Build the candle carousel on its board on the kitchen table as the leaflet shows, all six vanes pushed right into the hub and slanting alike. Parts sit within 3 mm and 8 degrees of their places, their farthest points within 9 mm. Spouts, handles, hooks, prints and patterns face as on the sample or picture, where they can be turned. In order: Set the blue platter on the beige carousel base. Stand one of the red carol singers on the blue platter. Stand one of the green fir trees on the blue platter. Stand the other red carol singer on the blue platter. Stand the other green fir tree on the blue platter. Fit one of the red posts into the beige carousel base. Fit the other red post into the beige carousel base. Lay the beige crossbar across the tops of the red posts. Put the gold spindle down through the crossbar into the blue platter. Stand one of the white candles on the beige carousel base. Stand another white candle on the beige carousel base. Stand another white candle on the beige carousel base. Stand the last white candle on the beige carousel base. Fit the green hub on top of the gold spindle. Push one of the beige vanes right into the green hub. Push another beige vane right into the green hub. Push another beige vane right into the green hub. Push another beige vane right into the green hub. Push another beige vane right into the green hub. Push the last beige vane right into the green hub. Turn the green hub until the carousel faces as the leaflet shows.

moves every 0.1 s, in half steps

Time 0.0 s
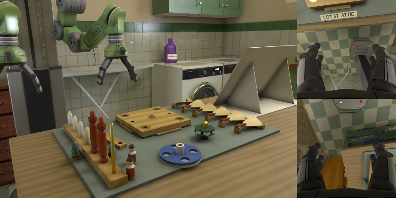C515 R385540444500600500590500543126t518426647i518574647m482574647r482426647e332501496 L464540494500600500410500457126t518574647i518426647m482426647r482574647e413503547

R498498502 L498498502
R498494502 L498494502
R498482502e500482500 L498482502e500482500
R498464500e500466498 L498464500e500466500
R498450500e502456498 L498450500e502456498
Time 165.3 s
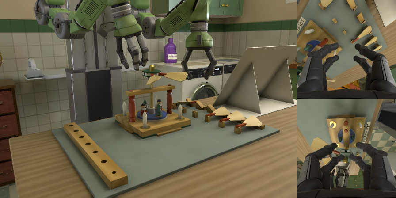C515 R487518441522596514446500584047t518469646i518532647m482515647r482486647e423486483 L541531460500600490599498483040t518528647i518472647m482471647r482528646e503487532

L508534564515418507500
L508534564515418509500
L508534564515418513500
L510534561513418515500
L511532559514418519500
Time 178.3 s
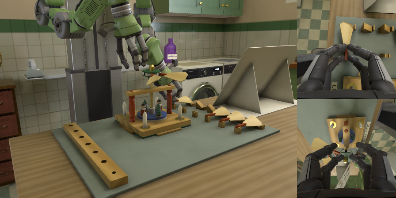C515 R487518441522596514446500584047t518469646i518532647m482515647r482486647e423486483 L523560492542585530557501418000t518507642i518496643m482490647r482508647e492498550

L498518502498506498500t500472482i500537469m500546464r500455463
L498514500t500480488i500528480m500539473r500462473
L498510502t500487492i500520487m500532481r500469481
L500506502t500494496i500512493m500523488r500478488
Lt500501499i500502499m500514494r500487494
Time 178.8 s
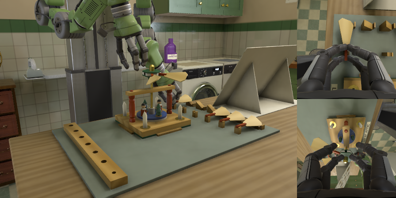C515 R487518441522596514446500584047t518469646i518532647m482515647r482486647e423486483 L523563492543585529555500417000t518507642i518496642m482490646r482508646e491500550

Lt500507502i500494503m500506498r500495498
hold
Lr500494498
L500502502498500502500t500491497i500512494m500520491r500481491
L502502504495502507500t500477488i500530480m500536477r500464477
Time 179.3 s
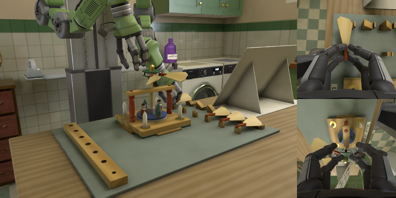C515 R487518441522596514446500584047t518469646i518532647m482515647r482486647e423486483 L523563492542586528555500416000t518508643i518496643m482490646r482508646e491500551

L504502504491502509500t500469481i500539468m500546464r500455463
L504502504491502509500t500477486i500530477m500541471r500460470
L502502502493502507500t500484491i500522486m500534480r500467479
Lt500491494i500514492m500526486r500475486
Lt500498499i500505498m500517493r500484493
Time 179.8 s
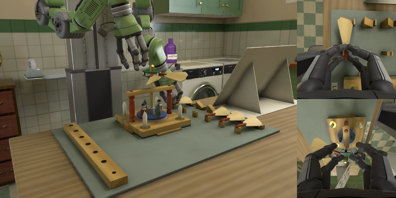C515 R487518441522596514446500584047t518469646i518532647m482515647r482486647e423486483 L523563492537590522554498416000t518507642i518496642m482490646r482508646e491500554

Lt500505502i500495503m500507498r500494498
Lt500506502i500494503m500506498r500495498
Lt500504501
Lt500501500i500498501
L500498504498500500500t500500501i500499501m500505498r500496498
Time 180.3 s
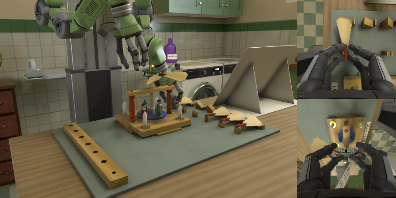C515 R487518441522596514446500584047t518469646i518532647m482515647r482486647e423486483 L523563492537590522554498416005t518512644i518491645m482489647r482509647e491500555

L500498504496502504500t500507502i500491502m500496499r500505499
Lt500516502i500482502m500486500r500515500
L500500502498502502500t500517501i500480501m500483500r500518500
Lt500511500i500484500m500485500
Lt500504500i500493500m500493500
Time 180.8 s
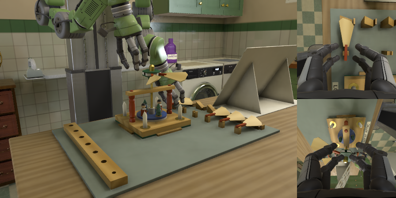C515 R487518441522596514446500584047t518469646i518532647m482515647r482486647e423486483 L524563492535591519552498415042t518530646i518471647m482473647r482526647e491500556

Li500498500
Lt500499500
L502498504499498506500i500501500
L507498505497498514500
L511498509496498522500i500502500
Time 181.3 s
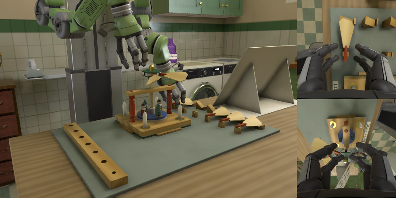C515 R487518441522596514446500584047t518469646i518532647m482515647r482486647e423486483 L524563493528594519553501415042t518529646i518471647m482472647r482528647e491500556

L513500511495498529500
L515502511493496533500
L515502511491496535500
L515502511491496533500
L515504513493496533500
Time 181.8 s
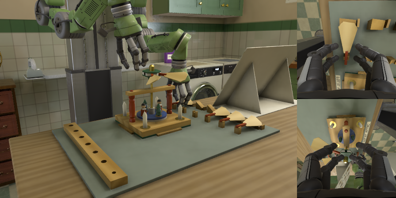C515 R487518441522596514446500584047t518469646i518532647m482515647r482486647e423486483 L528564495497599512554511417041t518529646i518472647m482472647r482528647e490499554

L515506511493496531500
L513506509492498525500
L509504507495498516500
hold
hold
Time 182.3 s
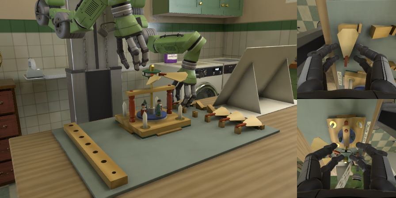C515 R487518441522596514446500584047t518469646i518532647m482515647r482486647e423486483 L530566497480598508554517417041t518529646i518472647m482472647r482528647e493499551

L498498500500500500500
hold
hold
Lt500499500m500510501r500490501
Lm500516497r500484497
Lm500516496r500484496
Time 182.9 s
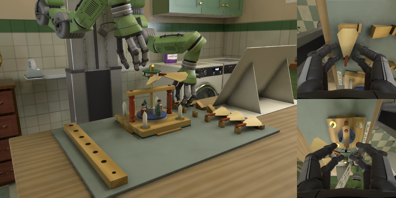C515 R487518441522596514446500584047t518469646i518532647m482515647r482486647e423486483 L530566497480598508554517417040t518528646i518472647m482479647r482521647e493499551

Lm500517495r500483495
Lm500514496r500486496
Lm500513496r500487496
Lm500514495r500485495
Lr500486494
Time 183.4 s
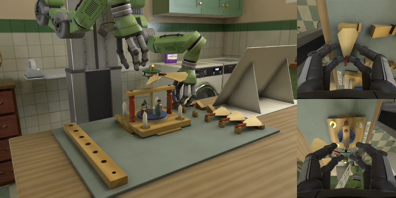C515 R487518441522596514446500584047t518469646i518532647m482515647r482486647e423486483 L530565496480598508554517417040t518528646i518472647m482490644r482509644e493499551

Lm500514494r500486494
hold
hold
R498506502 L498488502
R500516500 L498470500
R500528500 L499444490
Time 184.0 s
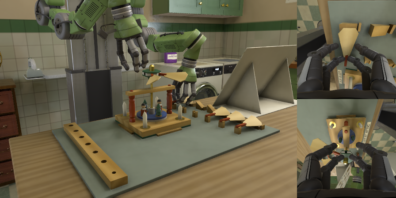C515 R487520441522596514446500584047t518469646i518532647m482515647r482486647e423487484 L530563496480598508554517417040t518528646i518472647m482490645r482509645e493497551

R500536500 L502424474
R500532500 L505420449500498498500
R500522500 L508424429
L509424419502498498500
L503424419e534460435
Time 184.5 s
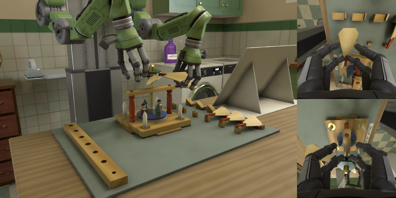C515 R488527441522596514446500584047t518469646i518532647m482515647r482486647e423491484 L532542481482598508555517418040t518528646i518472647m482490645r482509645e500487540

R498500502 L487426423500498498500e525466442
L467432429e513470449
Re504504498 L446448441e501474462
L436466456e492482475
L445482469
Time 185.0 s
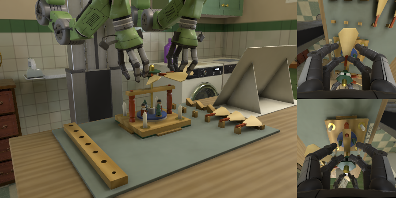C515 R488527441522596514446500584047t518469646i518532647m482515647r482486647e423492484 L522527463483598508556516419040t518528646i518472647m482490645r482509645e502479528

L464492481
L483500493
hold
R500498502 L500500502
hold
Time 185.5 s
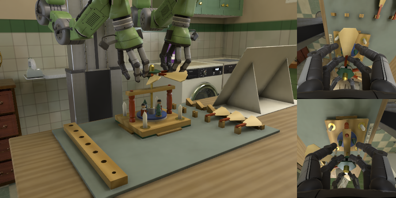C515 R488527441522596514446500584047t518469646i518532647m482515647r482486647e423492484 L518526460483598508556516419040t518528646i518472647m482490645r482509645e501479526

L498498502
hold
R498498502500500502500 L496498500496498496500
R500498502 L492498497487494491500
R502498504e504496498 L488498497487494489500e488536519
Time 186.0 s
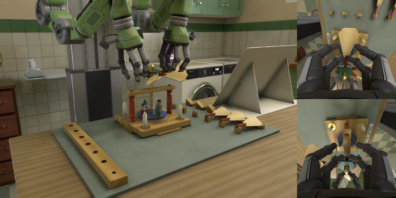C515 R488527441521597514446499584047t518469646i518532647m482515647r482486647e423491484 L517526459487599502559509419040t518528646i518472647m482490645r482509645e500481528

R503500506e502504500 L486498499e495520507
R501500506 L486498499498498500500
R501498506 L490498499
Rr500499500 L492500501500498500500
R503498506500498500500
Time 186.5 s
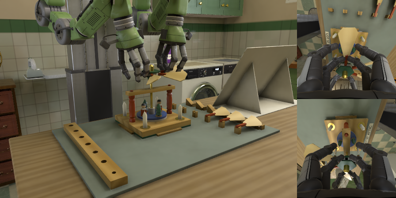C515 R488527442521597514446500584047t518469646i518532647m482515647r482486647e423492484 L515526459488599500560507421040t518528646i518472647m482490645r482509645e499484530

L494498501
Rr500498500
R500498504
Rm500501500 Lm500507497r500493497
L496500500m500501500r500499500
R500498502 Lt500501500i500499500m500499500r500501500
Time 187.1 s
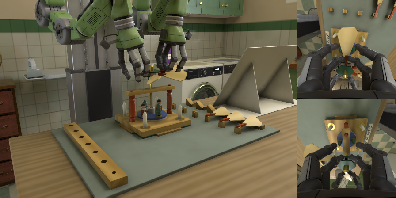C515 R488527442521597514445499584047t518469646i518532647m482514646r482485646e423491484 L515526459488599500560507421040t518528646i518472647m482490645r482510645e499484530

Lt500502500i500498500m500498500r500501500
R498498502r500501500 Lt500503500i500497500m500498500r500502500
Lt500504500i500496500m500497500r500502500
L502492504t500501500i500498500m500498500r500502500
R496500500 L507482507t500499500i500501500m500493500r500507500
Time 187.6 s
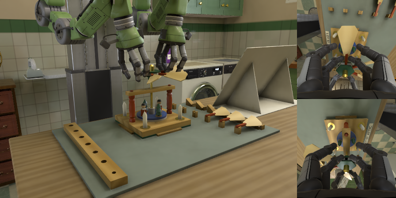C515 R488527442521597514445499583047t518469646i518532647m482515646r482485646e423491484 L514525459488599500560507421047t518532646i518469647m482486645r482513645e499483530

R496498500 L523472514496502500500t500497500i500503500m500487501r500514501
R498494502 L546466522492502501500t500497500m500488501r500513501
R498494502 L569470528486504503500m500491501r500509501
L589482532478508504500
L587502528478508504500
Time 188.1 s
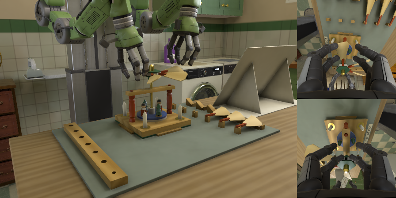C515 R488526441521597514445499583047t518469646i518532647m482515646r482486646e423491484 L529518465486598489557499418041t518528646i518471647m482473646r482526646e502483534

L566526522482506504500r500501500
L535536511488504503500r500501500
L510534503
L498520498
L494508501
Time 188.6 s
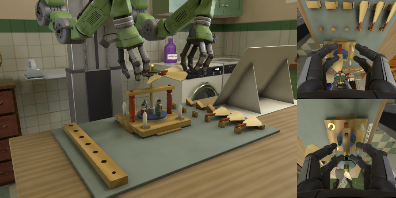C515 R488526441521597514445499583047t518469646i518532647m482515646r482486646e423491484 L539526467483597481555494416041t518528646i518471647m482473646r482527646e504490536

hold
hold
hold
hold
R500500502500500498500 L494498499500500498500
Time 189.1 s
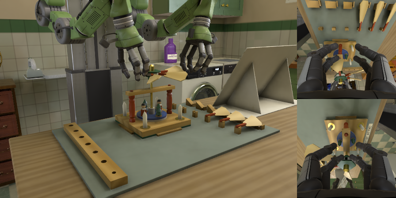C515 R488526442521597514445499583047t518469646i518532647m482515646r482486646e423491484 L538526467483597481555493417041t518528646i518471647m482473646r482528646e504490536

R502500502498502498500 L489498495
R502500504 L489498493
R503500508 L491498491
Rm500499500 L489498489
R503498508r500500501 L483498486500500500500
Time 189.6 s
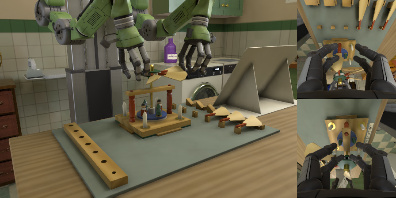C515 R488526442521597513446501584047t518469646i518532647m482515646r482486646e423492484 L537526465484597481554493416041t518528646i518471647m482473646r482528646e504490535

Rm500499501 L481498486m500499501
R503498508r500499501 L481498490
Rr500499501 L485498493m500498501
hold
R502500504 L494498499
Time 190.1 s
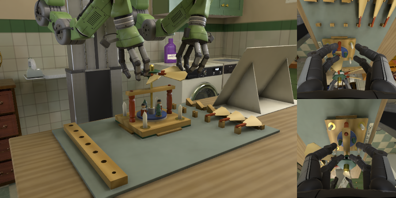C515 R488526442521597513446501584047t518469646i518532647m482514647r482485647e423492485 L534526463485597482554493416041t518528646i518471647m482473646r482528646e503490535

R500500502 L498500500
L500500502m500497501
R498500502m500501499r500500499 L502498504
Rm500502498r500501498
Rr500501497 Lm500499500
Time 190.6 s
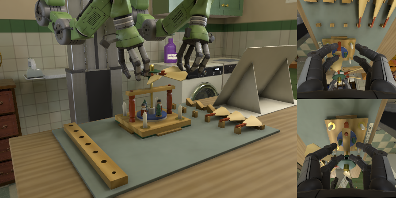C515 R488526442522597513446501584047t518469646i518532647m482514646r482485646e423492484 L535525463484597481554493416041t518528646i518471647m482471647r482528646e503490535

R498498500m500503499r500500499
Rm500502500r500499501
Rm500500501 L498498504m500501499
R496498500r500500501 L496494520
R494498501m500498501 L489490537
R494492503 L471488539
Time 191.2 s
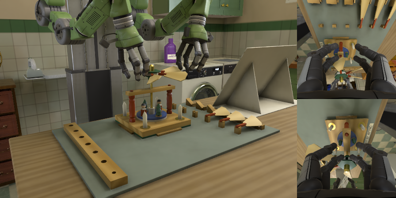C515 R488526441522597513446500584047t518469646i518532647m482516646r482485646e423492484 L534525467484597481555493417041t518528646i518471647m482472646r482528646e501490538

R496484502 L458488528
R498472500 L462492505
R498464498 L476496484
R498470498 L499500468
R500480500 L522500460
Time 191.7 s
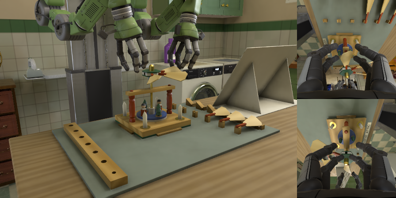C515 R487519441522597513446501584047t518469646i518532647m482515646r482485646e423488484 L527523467484597481555493417041t518528646i518471647m482472646r482528646e499489540

R500490500 L533500449
L535498439
L528498431
L517496426
L506496429
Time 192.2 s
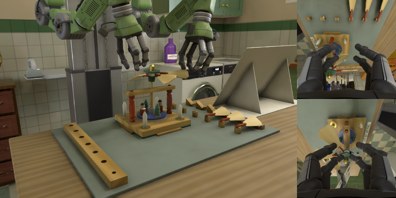C515 R487518441522597513446501584047t518469646i518532647m482515646r482485646e423487484 L536523449483597482554494416041t518528646i518471647m482471646r482528646e508486524

L496498438
L492498455
L494496474
L504494498
L515496515
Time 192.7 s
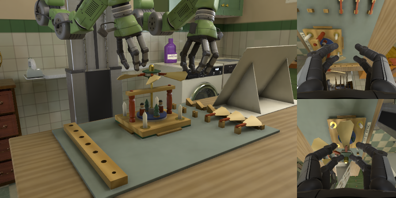C515 R487518441522597513446501584047t518469646i518532647m482515646r482485646e423487484 L536522439484597482554493416041t518528646i518471647m482471646r482528646e511484516

L531514529504500496500
L544538538509500491500
L546562540513500487500
L546578538515498485500
L546584538516498482500
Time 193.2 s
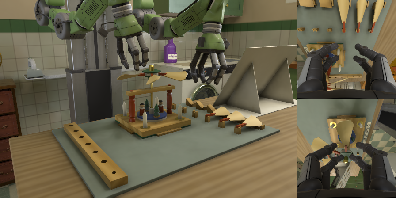C515 R487518441522597513446501584047t518469646i518532647m482515646r482485646e423487484 L547535448492599490554496416041t518528646i518471647m482471646r482528646e512490518

L543584536516500482500
L537582533515500485500
L531578529513500485500
R498498502 L522570520507500489500
L511560511503500494500
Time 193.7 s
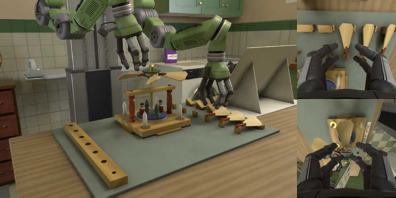C515 R487518441522597513446501584047t518469646i518532647m482515646r482485646e423487484 L557557456504600503554500416041t518528646i518471647m482471646r482528646e512498519

L505546506
L500530502
L498514500
hold
L498498502
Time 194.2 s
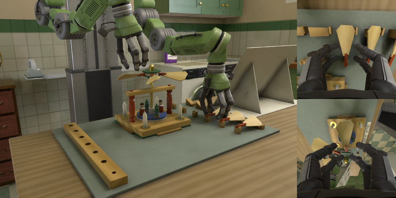C515 R487518441522597513446501584047t518469646i518532647m482515646r482485646e423487484 L558565457506600504554500416041t518528646i518471647m482471646r482528646e512500519

hold
hold
hold
Lm500509502r500491502
Lm500515498r500485498
Lm500516497r500484497
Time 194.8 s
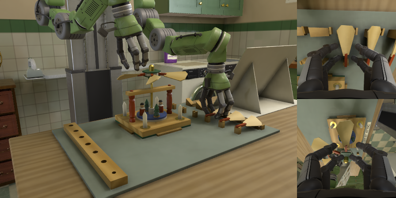C515 R487518441522597513446501584047t518469646i518532647m482515646r482485646e423487484 L558565457506600504554500416041t518528646i518471647m482481646r482518646e512500519

Lm500517495r500483494
Lm500515496r500485495
Lm500514496r500487496
Lm500515495r500486495
Lm500515494r500485494
Lm500515493
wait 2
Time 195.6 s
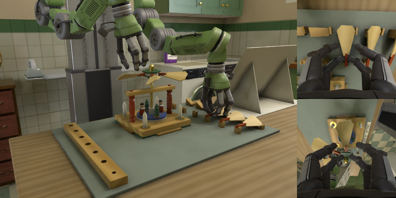C515 R487518441522597513446501584047t518469646i518532647m482515646r482485646e423487484 L558565457506600504554500416041t518528646i518471647m482490645r482509645e512500519

R498506502 L498488502
R498516500 L498474502
R498528500502500498500 L492454505
R500536500 L483436510
R500532502 L462430520
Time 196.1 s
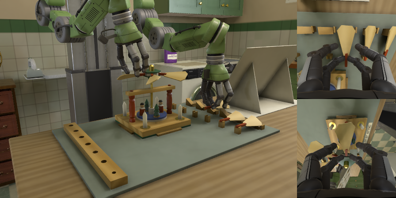C515 R488524441522596514446500584047t518469646i518532647m482515646r482485646e423491484 L556556458506600504554500416041t518528646i518471647m482490645r482509645e511498521

R500520502500498500500 L444430529
R498508502 L435432534500500500500
L431434534
L426438531502502500500
L426438523
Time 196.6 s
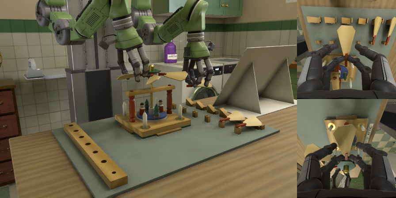C515 R488527441522596515445500583047t518469646i518532647m482515646r482485646e423492484 L539537466507600503554498416041t518528646i518471647m482490645r482509645e502494531

L424442505
L424448487
L429462474
L439476469
L454488476
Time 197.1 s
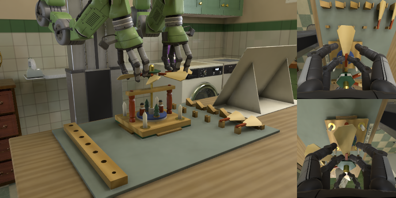C515 R488527441522596515445500583047t518469646i518532647m482515646r482485646e423492484 L521526462507600504554499416041t518528646i518471647m482490645r482509645e497485531

L470496485
L486500495
hold
L500498502
hold
